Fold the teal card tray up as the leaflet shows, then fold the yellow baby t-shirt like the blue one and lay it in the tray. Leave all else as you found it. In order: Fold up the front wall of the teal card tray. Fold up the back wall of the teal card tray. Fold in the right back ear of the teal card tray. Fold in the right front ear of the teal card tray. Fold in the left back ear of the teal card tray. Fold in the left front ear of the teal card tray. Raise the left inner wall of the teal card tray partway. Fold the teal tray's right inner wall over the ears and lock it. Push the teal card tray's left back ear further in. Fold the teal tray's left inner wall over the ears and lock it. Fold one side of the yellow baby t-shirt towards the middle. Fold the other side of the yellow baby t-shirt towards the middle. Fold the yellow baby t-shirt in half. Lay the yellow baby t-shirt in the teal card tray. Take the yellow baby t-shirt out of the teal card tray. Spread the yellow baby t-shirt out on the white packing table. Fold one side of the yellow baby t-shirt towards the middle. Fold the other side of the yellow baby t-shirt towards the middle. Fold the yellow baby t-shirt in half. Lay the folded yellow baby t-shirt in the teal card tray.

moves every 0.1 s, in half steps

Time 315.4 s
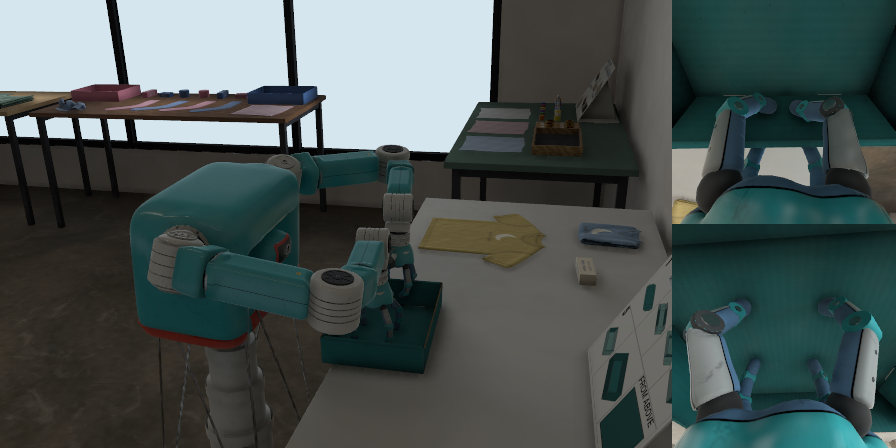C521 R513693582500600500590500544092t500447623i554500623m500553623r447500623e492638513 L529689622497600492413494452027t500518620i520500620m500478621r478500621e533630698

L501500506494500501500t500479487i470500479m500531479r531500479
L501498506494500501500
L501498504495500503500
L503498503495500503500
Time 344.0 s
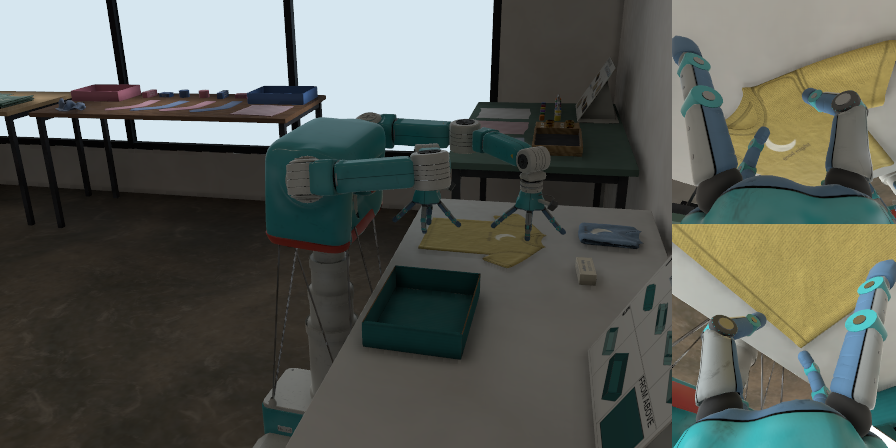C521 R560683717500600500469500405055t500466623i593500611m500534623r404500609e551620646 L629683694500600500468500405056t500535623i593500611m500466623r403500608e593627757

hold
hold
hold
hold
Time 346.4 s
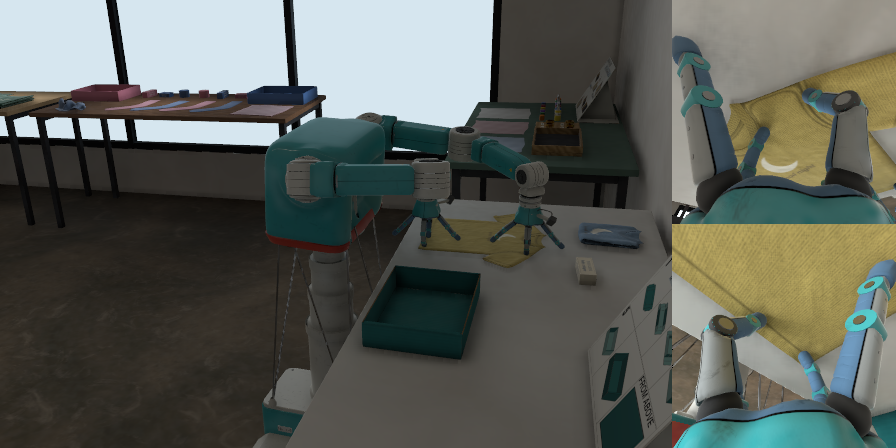C521 R560693717500600500469500405055t500466623i593500611m500534623r404500609e552626646 L629694694500600500468500405055t500535623i593500611m500466623r403500608e593633757

R498504500m500500501
hold
hold
hold
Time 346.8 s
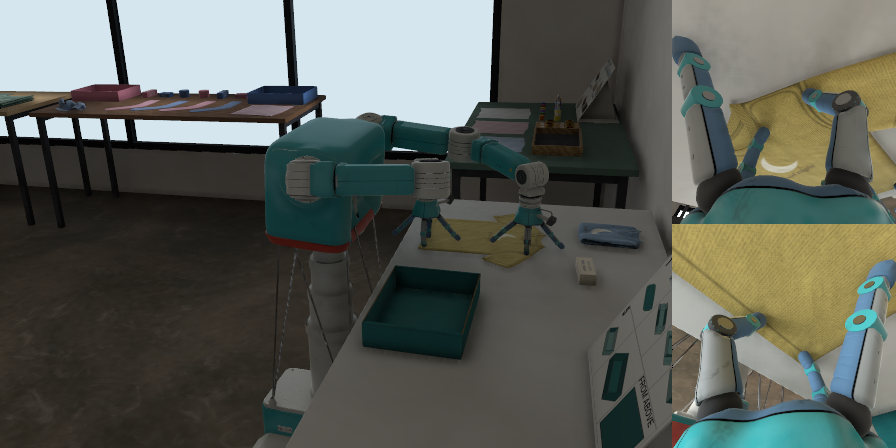C521 R560693717500600500469500405055t500466623i593500611m500534623r404500609e552626647 L629694694500600500468500405056t500535623i593500611m500466623r403500608e593633757

Rt500504500m500496500 Lt500496501i503500497m500504501
L499504502
Rt500504500m500496500 Lt500495500
Rt500504500m500496500 Lt500494500m500505500
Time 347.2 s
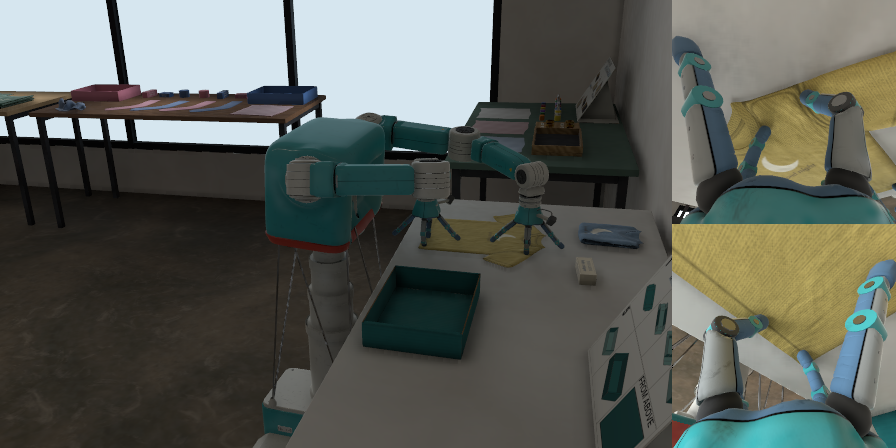C521 R560693717500600500469500405049t500469623i593500611m500532623r404500609e552626647 L629694694500600500468500405050t500531623i593500611m500468623r403500608e593633757

Rt500504501m500496501 Lt500494500m500505500
Rt500504501 L500506500t500495500m500505500
Rt500504500m500496500 Lt500495500m500505500
Rt500505500m500496500 Lt500495500m500505500
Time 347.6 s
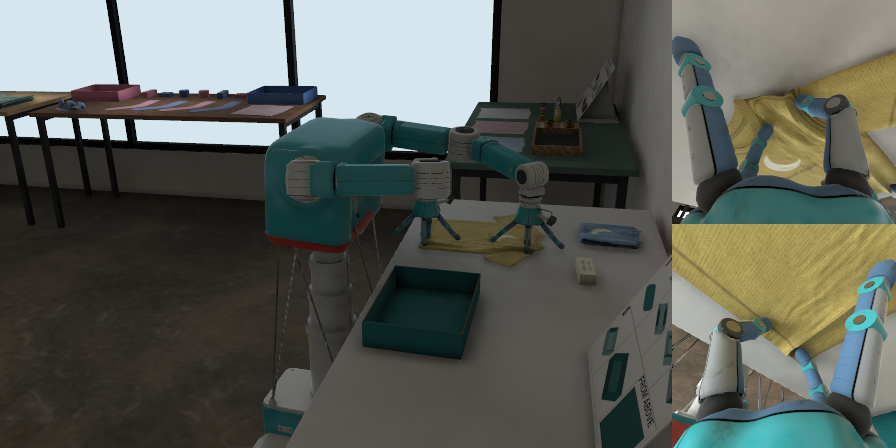C521 R560693717501600500469500405042t500473623i593500611m500529623r404500609e552626647 L629694694500600500468500405039t500525623i593500611m500473623r403500608e593633756

Rt500505500m500496500 Lt500495500m500504500
Rt500505500m500496500 L499506502t500496500m500504500
Rt500504500m500496500 Lt500496500m500504500
Rt500504501m500497501 Lt500496501m500504501
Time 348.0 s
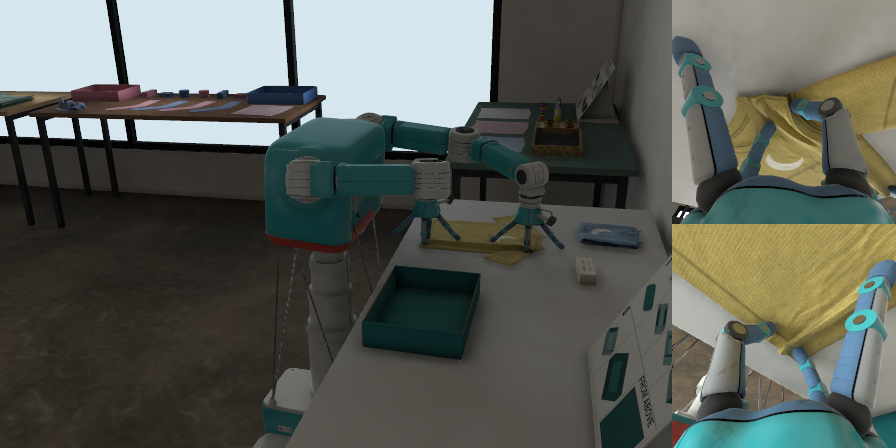C521 R560693717500600500469500405031t500479623i593500611m500524622r404500609e552626647 L628694694500600500468500405028t500519623i593500611m500478622r403500608e593633757

Rt500504501m500497501 Lt500497501m500503501
Rt500504501m500497501 Lt500496501m500504501
Rt500505500m500496500 Lt500496500m500504500
Rt500505500m500496500 Lt500496500m500504500
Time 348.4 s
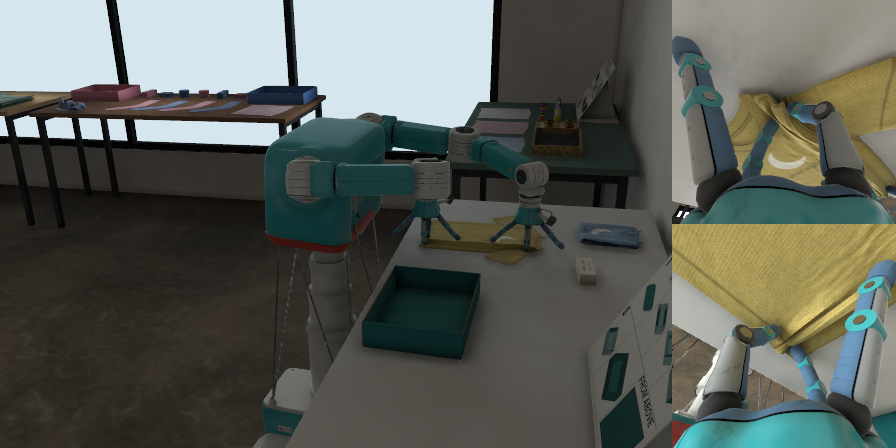C521 R560693717501600500469500405020t500486623i593500611m500519623r404500609e552626647 L628694694500600500468500405016t500513623i593500611m500483623r403500608e593633757

Rt500505500m500496500 Lt500496500m500504500
Rt500504500m500496500 Lt500496501m500504501
Rt500504501 Lt500497501
Rt500504501m500497501 Lt500496501m500504501
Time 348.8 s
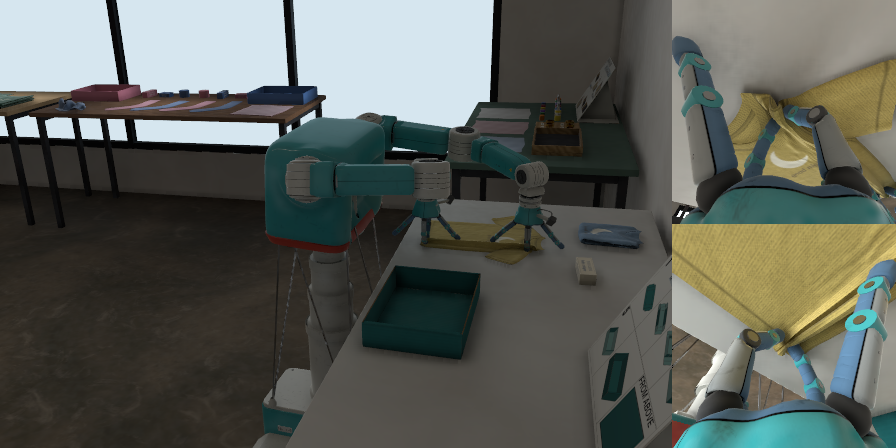C521 R560693717500600500469500405010t500492623i593500611m500515622r404500609e552626647 L628694694500600500468500405008t500508623i593500611m500487623r403500608e593633757

Rt500504501m500497501 Lt500495500m500505500
Rt500505500m500496500 Lt500495500m500505500
Rm500494500 Lt500494497i503500497m500508496r501500501
Rt500501499m500498499 Lt500486490i501500499m500521487r504500504
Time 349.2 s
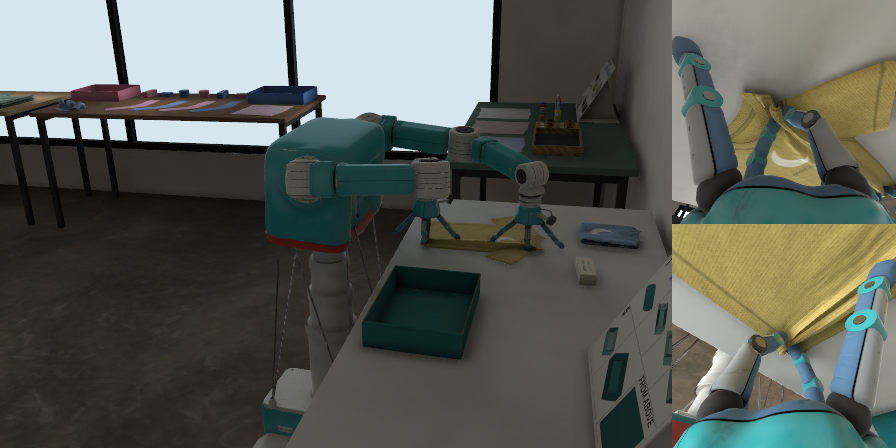C521 R560693717501600500469500405004t500496624i594500611m500514624r404500609e552626647 L628693694500600500468500405003t500505624i593500611m500488624r403500608e593633757

Rt500510494i502500499m500486493r501500501 L500506502t500478484i498500501m500531477r505500504
Rt500518488i499500501m500475484r503500503 Lt500477483i496500503m500533475r505500504
R498504500t500523483i496500503m500468477r506500505 Li496500503r505500504
Ri495500504m500468477r506500505 L500506502i497500502m500532476r505500504
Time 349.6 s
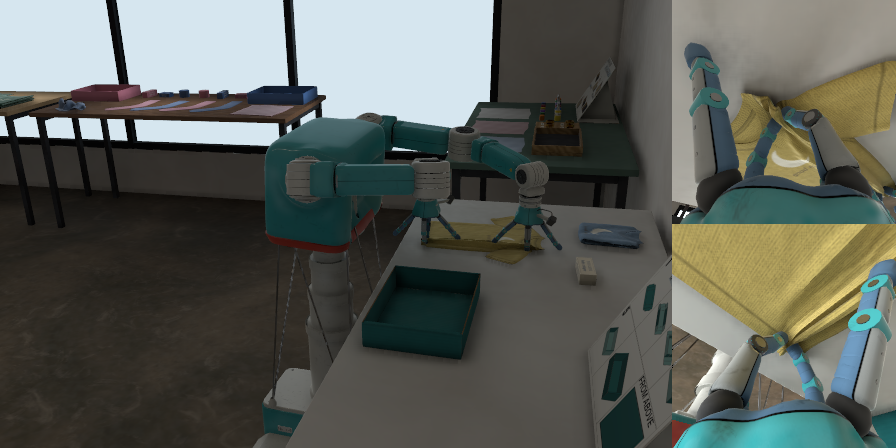C521 R560693717500600500469500405002t500497623i593500612m500513623r407500611e552626647 L628694694500600500468500405001t500505623i587500616m500490623r409500613e593633757

Ri495500504r506500504 Lr505500504
Ri495500504r505500504 Lr506500504
Ri494500504r506500504 Li501500499r506500504
Ri496500503r506500504
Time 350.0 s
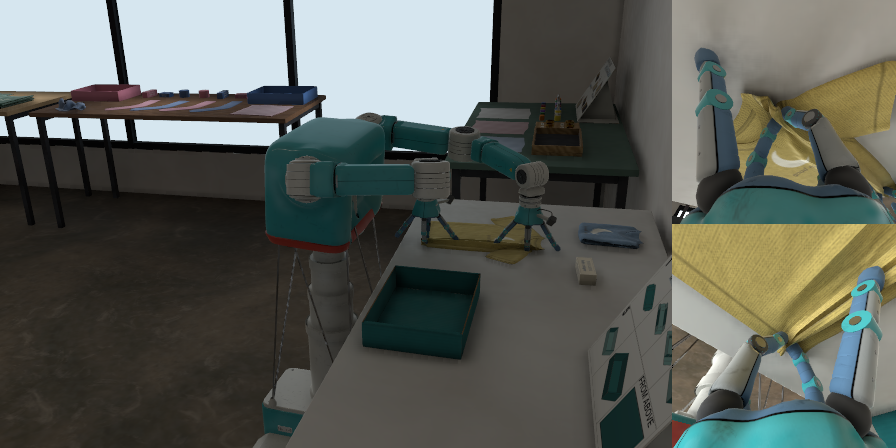C521 R560693717501600500469500405001t500497623i587500616m500512623r413500616e552626647 L628694694500600500468500405001t500504623i582500619m500490623r415500617e593633757

Rr504500502 Lr504500503
R498506499i498500501r503500502
Ri499500500r503500502 Lr501500500
R498504499r503500502 Lr498500499
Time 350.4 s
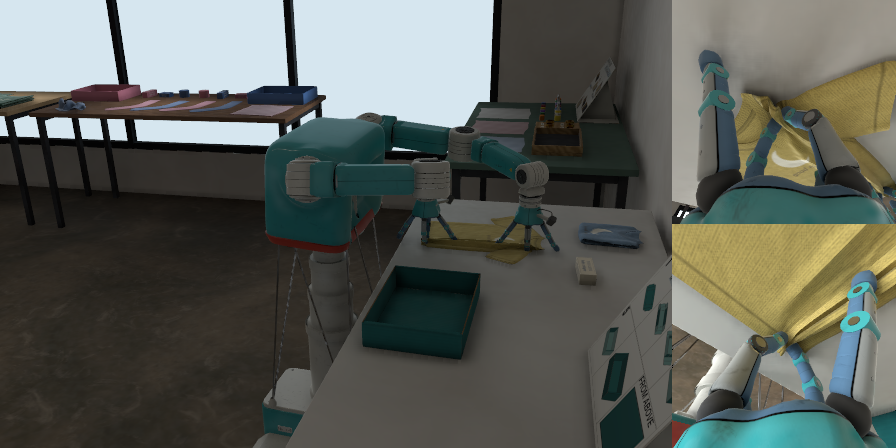C521 R560693717501600500469500405001t500497623i584500618m500512623r418500619e552626647 L628694694500600500468500405001t500504623i581500620m500490623r418500619e593633757

Ri497500502r501500500
Ri495500503
Rr500500499
Ri498500501r503500501
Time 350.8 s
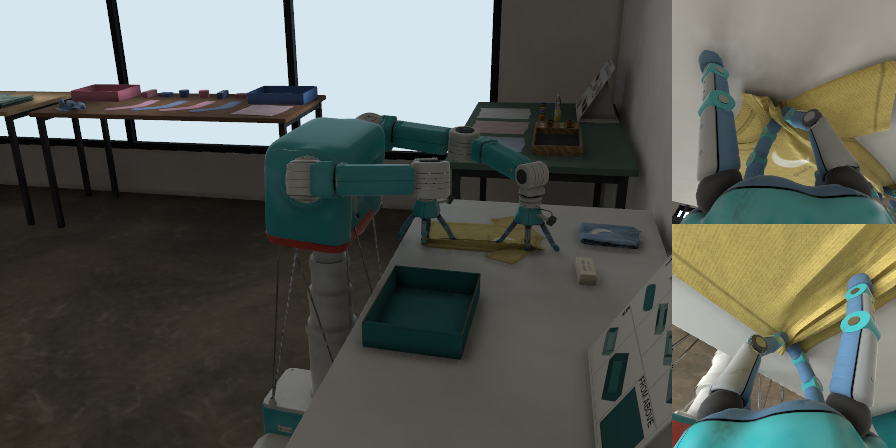C521 R560693717501600500469500405001t500497623i581500620m500512623r420500620e552626646 L629694694500600500468500405001t500504623i581500620m500490623r417500619e593633757

Ri498500501r504500502
Rr504500502
hold
hold
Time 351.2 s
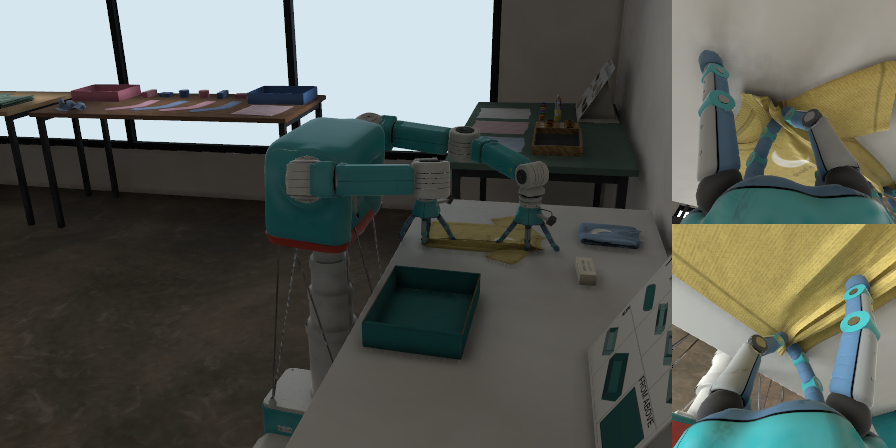C521 R560693717501600500469500405001t500497623i580500620m500512623r424500622e552626646 L629694694500600500468500405001t500504623i581500620m500490623r416500618e593633757

R498506500
hold
R498504499
hold
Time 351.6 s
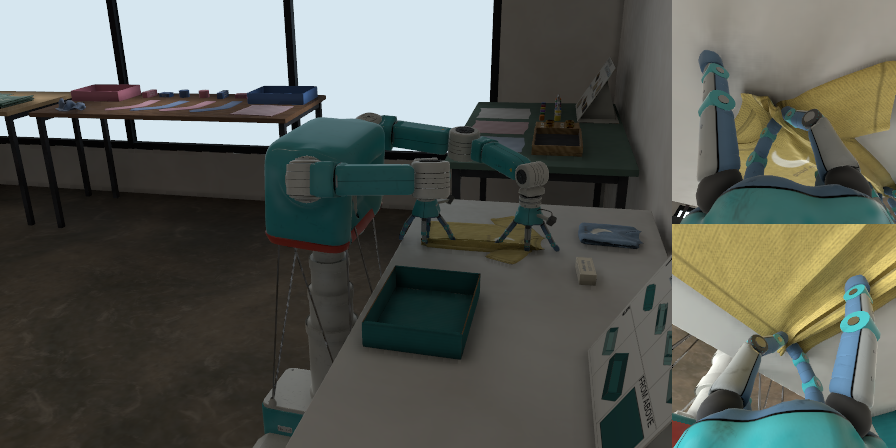C521 R560693717501600500469500405001t500497623i580500620m500512623r424500622e552626647 L628694694500600500468500405001t500504623i581500620m500490623r416500618e593633757

hold
hold
hold
hold
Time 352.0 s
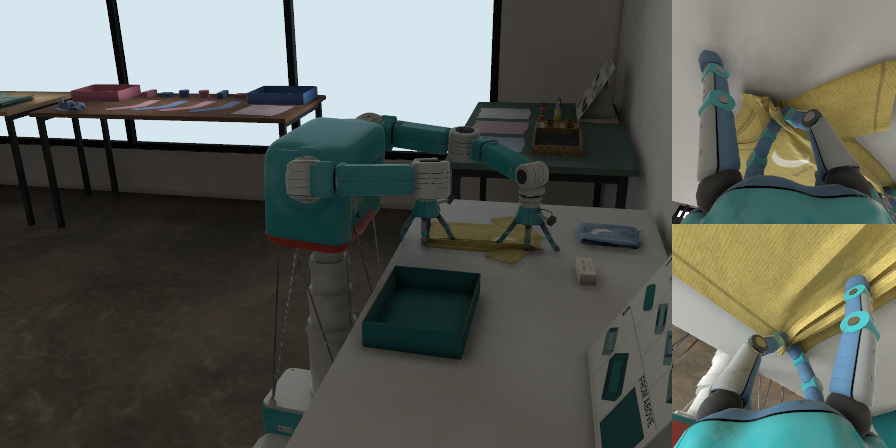C521 R560693717501600500469500405001t500497623i580500620m500512623r424500622e552626646 L629694694500600500468500405001t500504623i581500620m500490623r416500618e593633757

R498498500 L500500502
R498490499 L500492502
R498484499 L500484502
R498480500 L498480500
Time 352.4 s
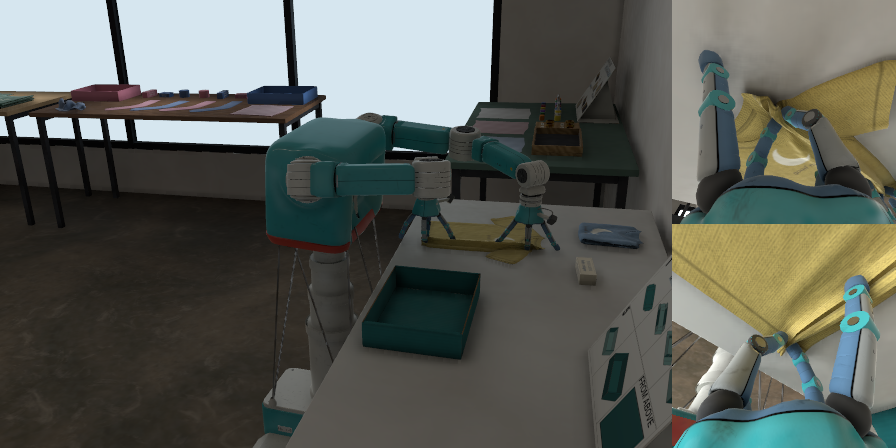C521 R560692717500600500469500405001t500497623i579500621m500512623r424500622e552625646 L629692694500600500468500405001t500505623i581500620m500490623r416500618e593632757

R498480500i499500500 L498478500
R500480500500502500500 L500476500
R501468504i499500500 L501464504
R502452508i497500501 L502452508
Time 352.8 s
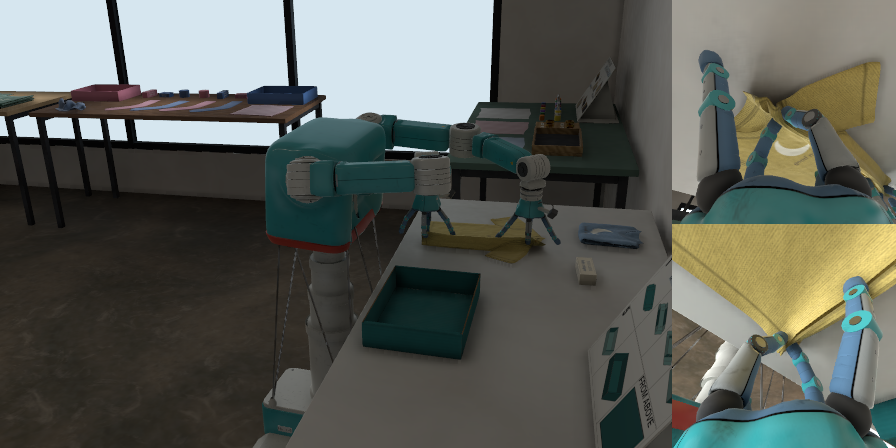C521 R560688717500600500468500405001t500497623i578500621m500512623r424500622e552622646 L629689694500600500468500405001t500505624i581500620m500490623r416500618e594629758

R502446510 L503446512
R502446510 L503444512
R502446510 L502444510
R503446512 L503446512
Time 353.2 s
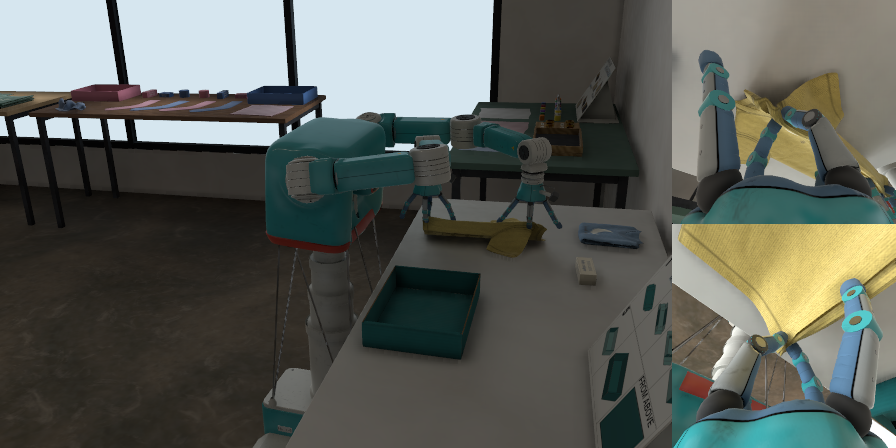C521 R560676719500600500468500405001t500497623i576500622m500512623r424500622e551616648 L630676696500600500468500405001t500505624i581500620m500490623r416500618e595623760

R502446510 L503446512
R502446510 L502446510
R502446508498498500500 L502444508498498500500
R499446504 L502446510
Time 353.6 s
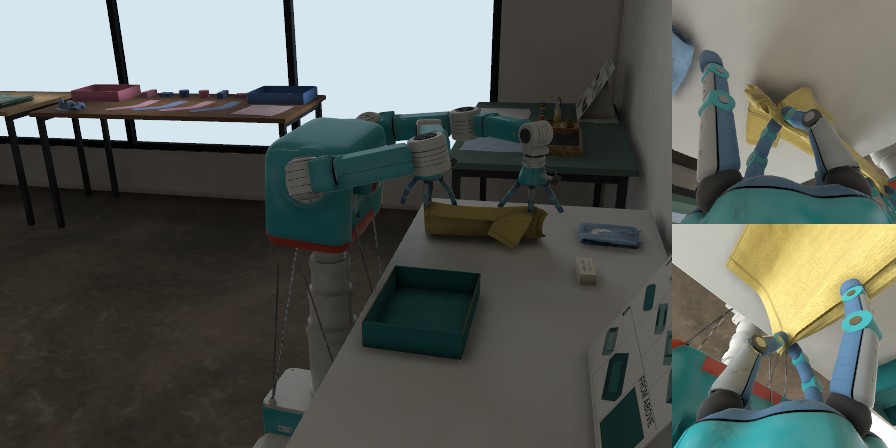C521 R561664721500600500469500405001t500497623i576500622m500512623r424500622e551610650 L631665698500600499469499405001t500505624i581500620m500490623r416500618e595617762

R499446504496498501500 L502444510498498500500
R499446504496498501500 L500446508497498503500
R499446504496498501500 L500444508496496501500
R501446504496498501500 L500446510496496501500
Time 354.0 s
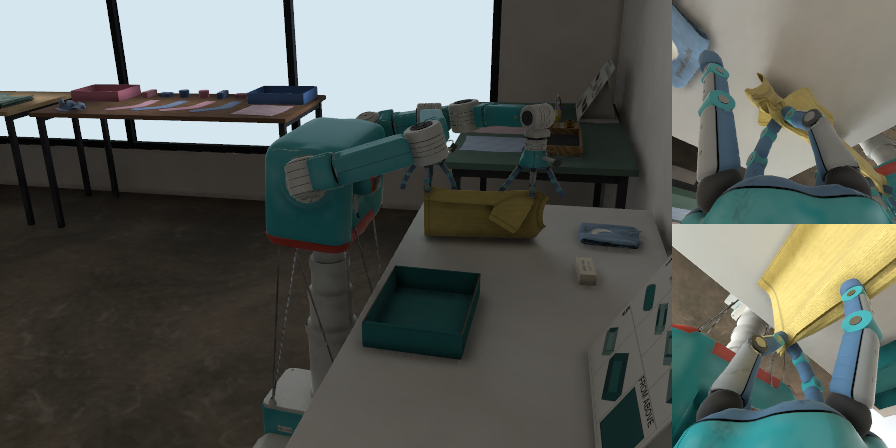C521 R561653722499600497471497404001t500497623i576500622m500512623r424500622e549604652 L631654700499600497471497404001t500505624i581500620m500490623r416500618e594612763

R501446504496498501500 L502444510
R499450504496498501500 L502450508498498500500
R499468502 L499468504498500500500
L499488502
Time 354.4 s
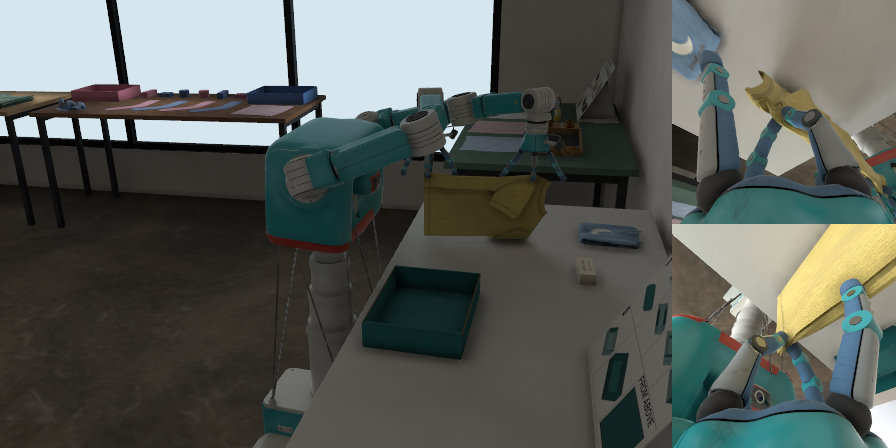C521 R561644722498600495472495404001t500497623i576500622m500512623r424500622e548598654 L632644702499600495472495404001t500505624i581500620m500490623r416500618e593607763

hold
hold
hold
hold
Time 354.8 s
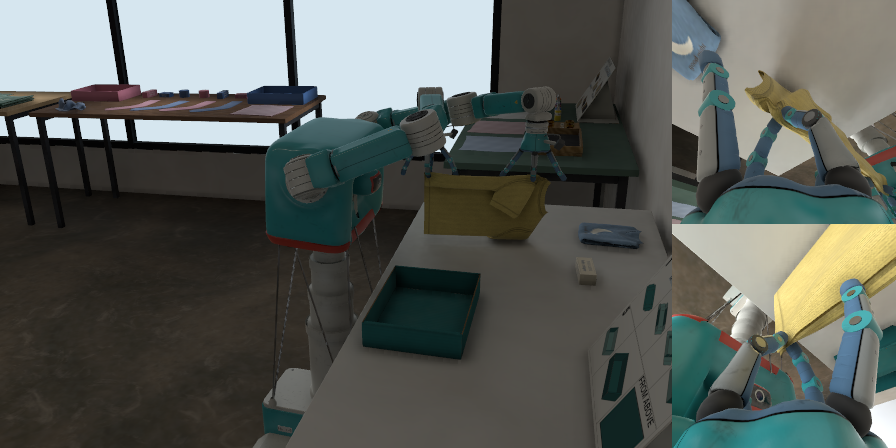C521 R561644722498600495472495404001t500497623i576500622m500512623r424500622e548598654 L632644702498600495472495404001t500505624i581500620m500490623r416500618e593607763

hold
hold
hold
hold
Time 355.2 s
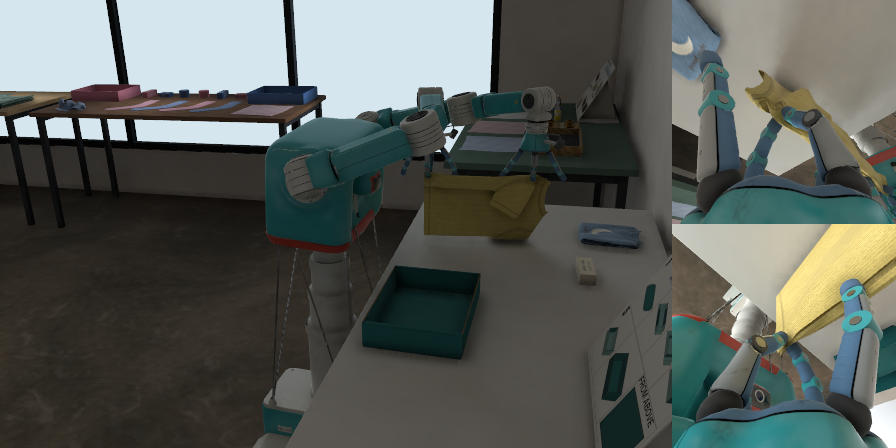C521 R561644722498600495472495404001t500497623i576500622m500512623r424500622e548598654 L632644702498600495472495404001t500505624i581500620m500490623r416500618e593607763

hold
hold
hold
R500468498498498500500 L501468504496498501500
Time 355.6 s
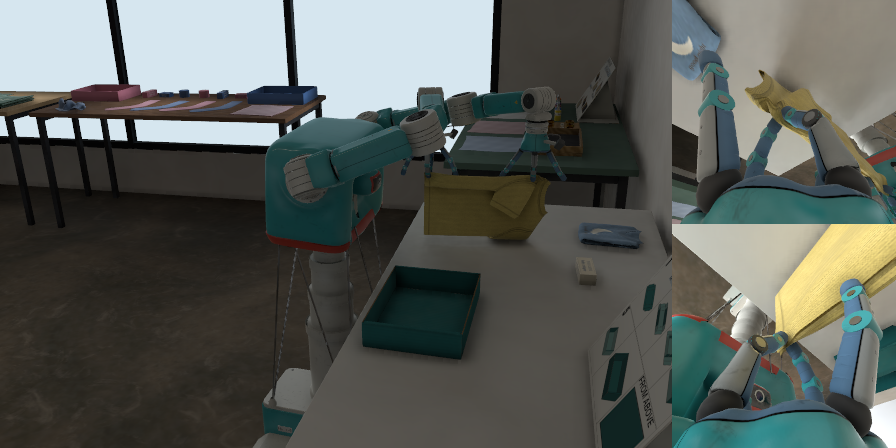C521 R561644722498600495472495404001t500497623i576500622m500512623r424500622e548598654 L632644702498600495472495404001t500505624i581500620m500490623r416500618e593607763

R500440494494496501500 L503440505494494501500
R500432492492494502500e478448512 L504430509492492502500
R501440487492490502500e470434512 L505438511492492502500
R502450485492488502500e471442507 L510448514492490502500
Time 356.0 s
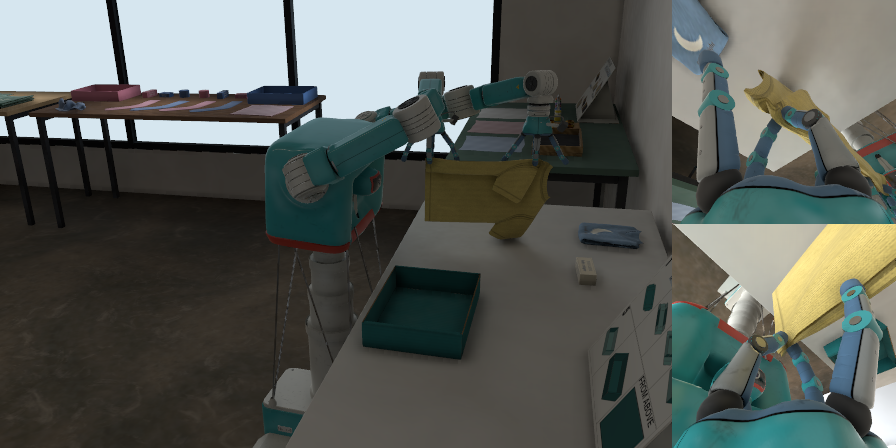C521 R562632720497599490477490403001t500497623i576500622m500512623r424500622e543588656 L633632703497599490477489403001t500505624i581500620m500490623r416500618e591601762

R504458483492488502500e475456506 L510456514492486500500
R504468476490484500500e478464501 L510468516492484500500
R505474472492482500500e478466495 L513474519492482500500
R506478466492478500500e480472486 L514476523492476502500
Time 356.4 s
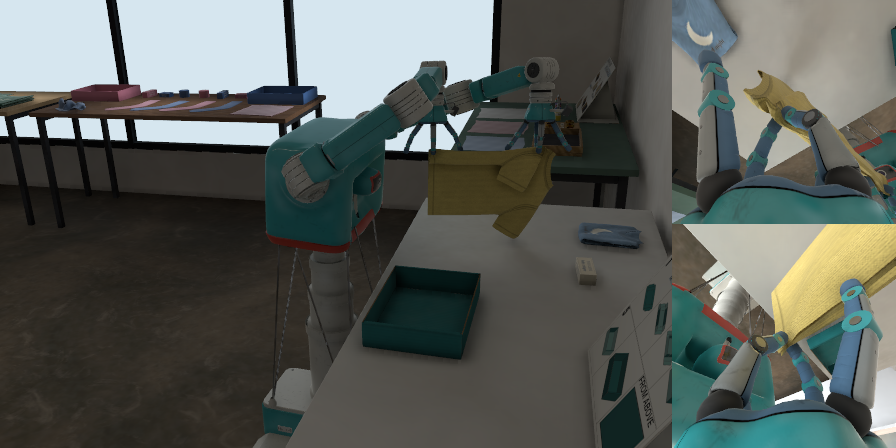C521 R563624715498599484488484402001t500497623i576500622m500512623r424500622e538580656 L636625707498599483488483402001t500505624i581500620m500491623r416500618e591598765

R508480457492472500500e484482479 L513480526492472502500
R513482451490470500500e482480476 L513484528492470500500
R516484449490468500500e483482473 L514486530491468498500
R518486450492468500500e484488471 L510486531491468498500
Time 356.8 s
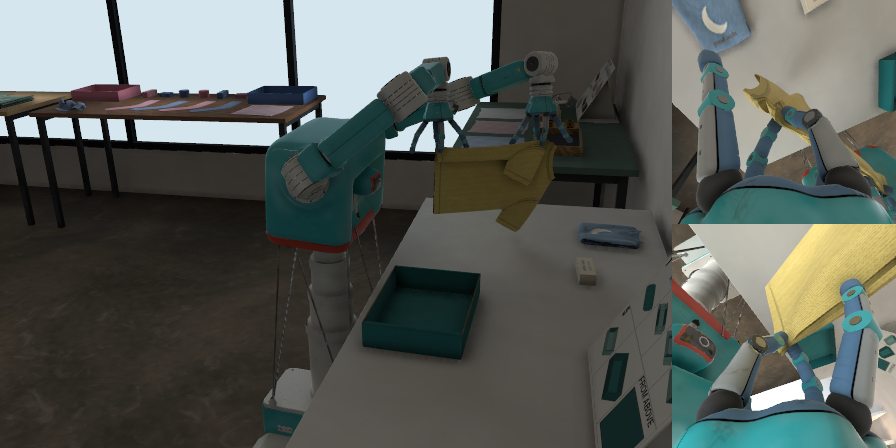C521 R566621705502597478510477403001t500497623i576500622m500512623r424500622e535575651 L639621712502597477510477403001t500505624i581500620m500491623r416500618e593597774

R522490449492470500500e483486471 L509490527494470500500
R526492448491470498500e485490473 L510492524494470500500
R529492450491470498500 L510492524491470498500
R535494450491470498500 L510494524491470496500
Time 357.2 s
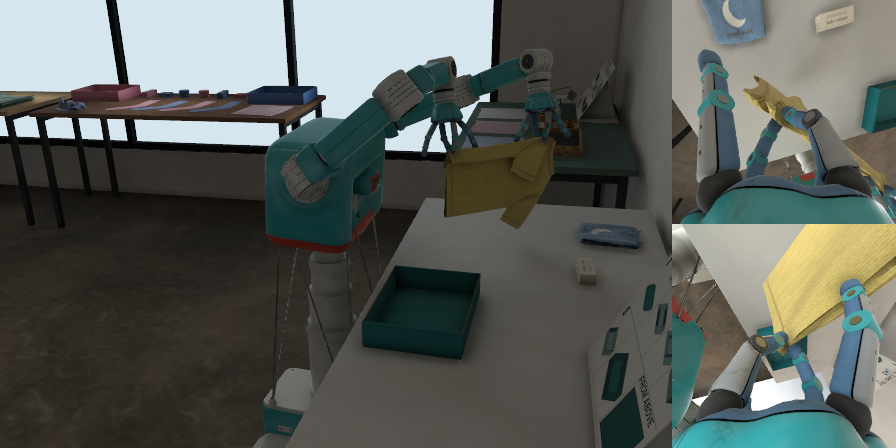C521 R571620695508596474528473408001t500497623i576500622m500512623r424500622e532574645 L641620717508596474529473408001t500505624i581500620m500491623r416500618e595598783

R541494450491468496500 L510494522493470496500
R543496450493468496500 L509494520493468496500
R545496449493470496500 L509494518493468496500
R547496451493470496500 L508496516493470496500
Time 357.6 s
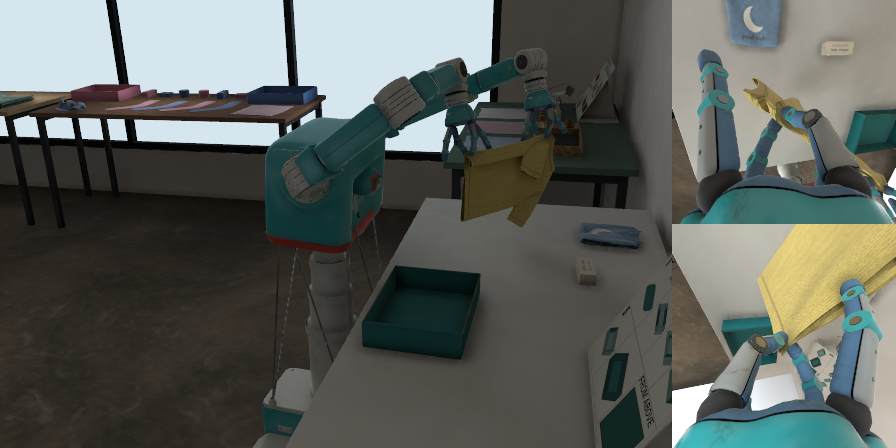C521 R582619683518594471550466420001t500497623i576500622m500512623r424500622e532577638 L644619722518594471550466421001t500505624i581500620m500491623r416500618e595598791

R550496454493470496500 L508496515493470496500
R551496456492470494500 L505496513495472495500
R549496459492472494500 L503496512494472493500
R550498461495474495500 L502498510494472493500
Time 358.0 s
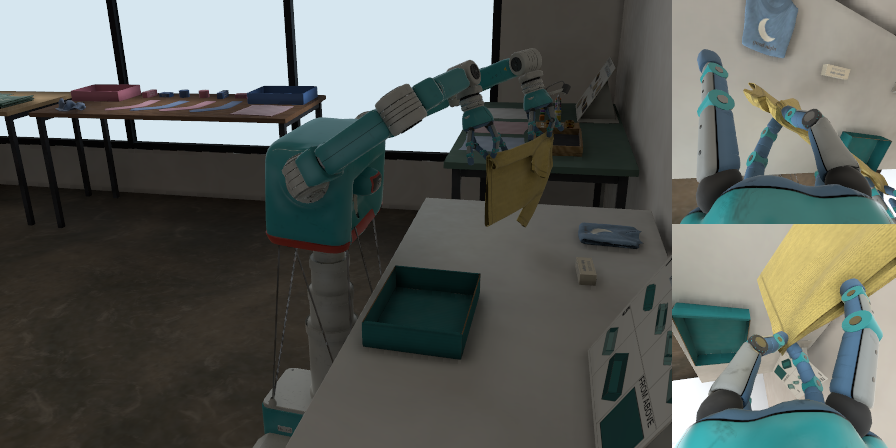C521 R594619673528592471564460435001t500497623i576500622m500512623r424500622e533580634 L646619724528592471564460435001t500505624i581500620m500491623r416500618e595598796

R552498460495474495500 L502498508495474495500
R552498462494472493500 L503498505497474495500
R555498464496472493500 L503498503496474493500
R553500466497474495500 L500498502496474493500
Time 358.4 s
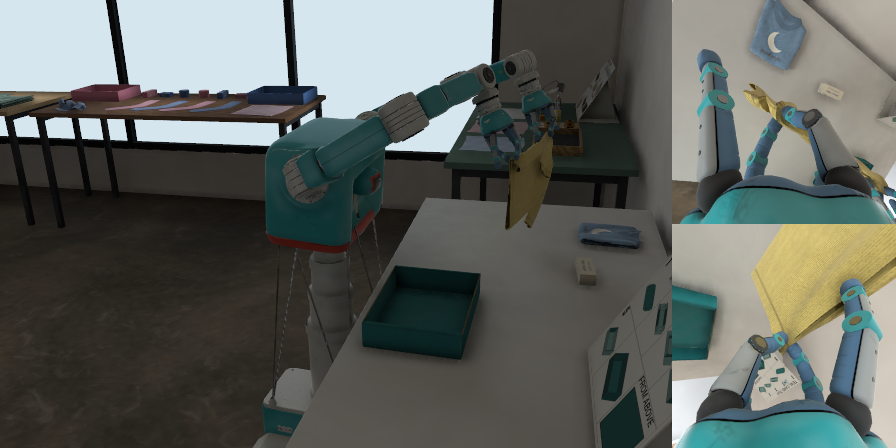C521 R606619665537589475574455450001t500497623i576500622m500512623r424500622e534584630 L647619726537589475574455450001t500505624i581500620m500491623r416500618e594597798

R554500468497476495500 L500498502497476495500
R550500471497478495500 L500500500497478495500
R545500474497480495500 L500500498499480494500
R538500480497482495500 L500500498499482496500
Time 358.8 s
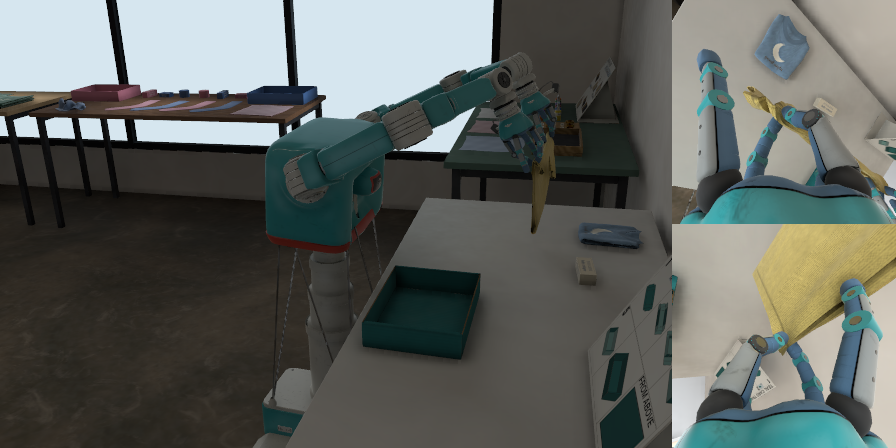C521 R618620658544587480580451464001t500498623i576500622m500512623r424500622e536588629 L648620726545587480579451464001t500505624i581500620m500491623r416500618e594596798

R533500483499484496500 L499500496500484498500
R528502487500488498500 L500500498500488500500
R522504490500490500500 L500502498500490500500
R518504491500492500500 L500504500500492500500
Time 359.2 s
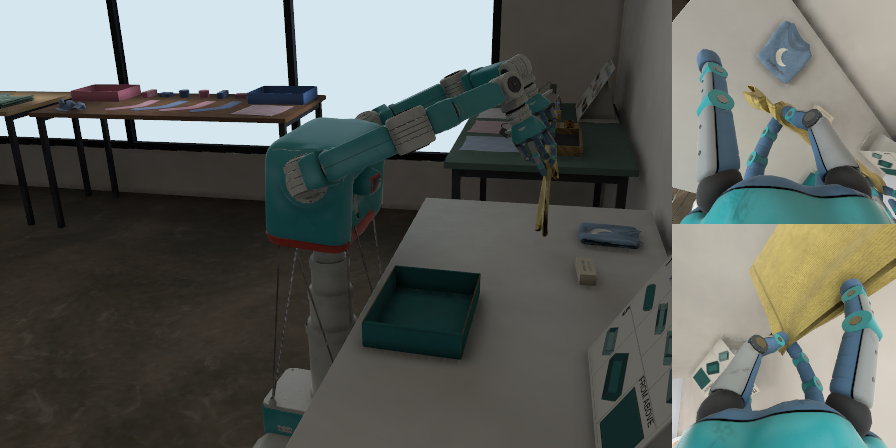C521 R625621655547587484582450472001t500498623i576500622m500512623r424500622e538591630 L648621725547587484582450472001t500505624i582500620m500491623r416500618e594596796

R515504494500494500500 L500504500500494500500
R511504495500496500500 L500506500500494500500
R507504496500496500500 L500506500
R503502497 L498502500
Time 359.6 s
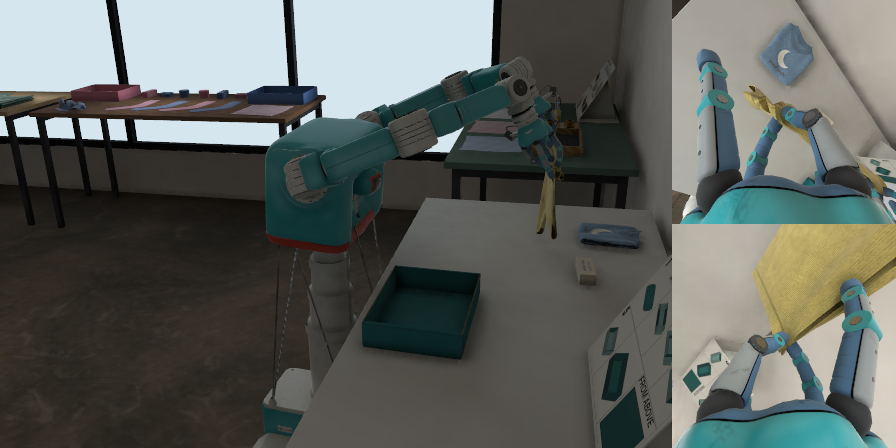C521 R628622654548587486583450476001t500498623i576500622m500512623r424500622e539593630 L649623725548587486583450476001t500505624i582500620m500491623r416500618e594597795

hold
hold
hold
L498498500
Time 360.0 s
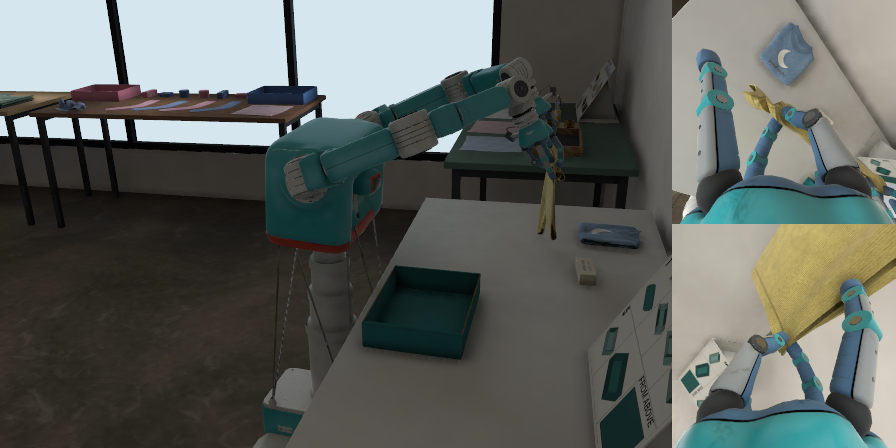C521 R628623654548587486583450476001t500498623i576500622m500512623r424500622e539593630 L649623725548587486583450475001t500505624i582500620m500491623r416500618e594597795

hold
hold
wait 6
R497506503 L494504501
R493514504 L492512502
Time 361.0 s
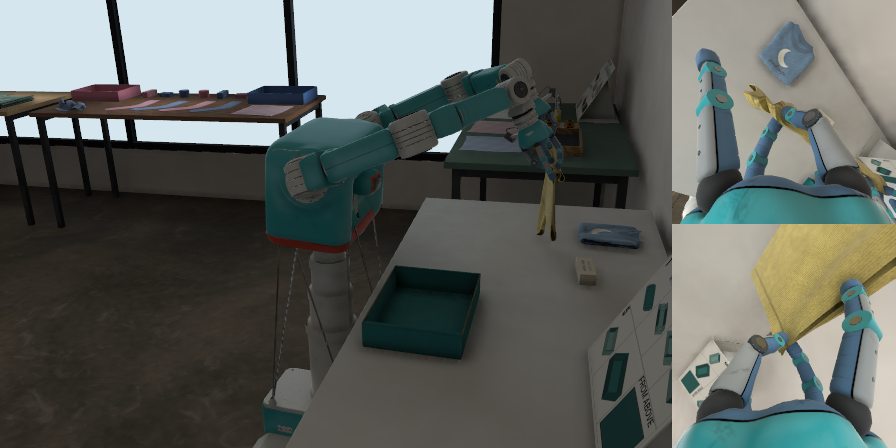C521 R628624654548587486583450476001t500498623i576500622m500512623r424500622e539593630 L648624725548587486583450475001t500505624i582500619m500491623r416500618e594597796

R489518505 L488518503
R484518504 L484518504
R475522506e488498478 L477520508
R468522510 L470522512
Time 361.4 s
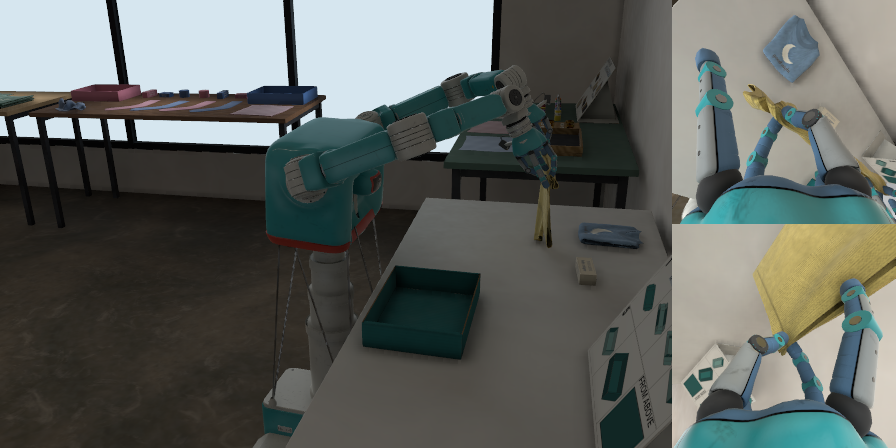C521 R624629655548587486583450476001t500498623i575500622m500512623r424500622e538594626 L645629726548587486583450475001t500505624i582500619m500491623r416500618e595599799

R458522513 L458524513
R452526514500500502500 L450524515500500502500
R448528515 L446526516
R446528516500500502500 L447528518
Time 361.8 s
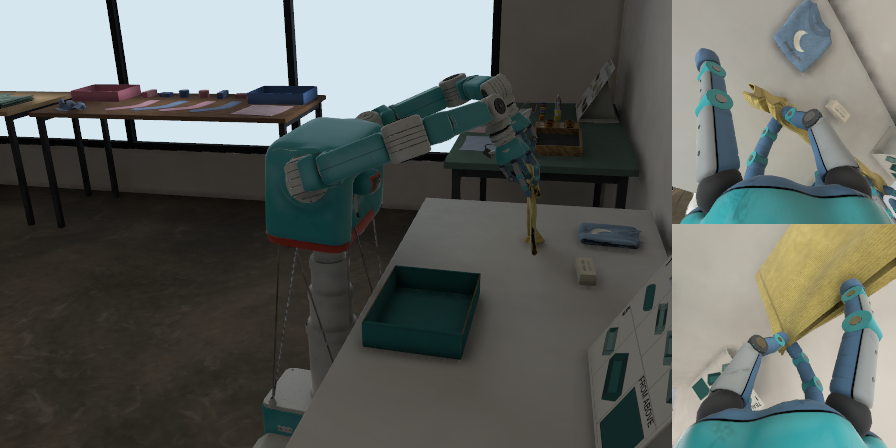C521 R616634658547587486584451476001t500498623i575500622m500512623r424500622e534594620 L636634728547587486583451475001t500505624i582500619m500491623r416500618e594600805

R448528515501500504500 L451530517501500504500
R450532515 L452532514
R452536514503500503500 L452534514501500504500
R452536514503500503500 L451536517501500504500
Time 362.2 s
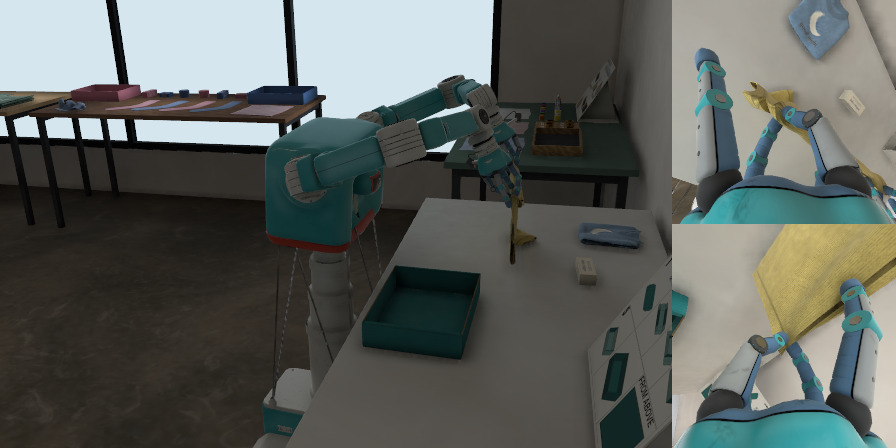C521 R605642661546588487584452475001t500498623i575500622m500512623r424500622e531595615 L626642731545588486584453475001t500505624i583500619m500491623r416500618e594602810

R450536515501500504500 L452538516501498504500
R452536514501500504500 L454538514501498504500
R456536513501500504500 L456536513501500504500
R458536513501500506500 L458534513501500504500e499506511
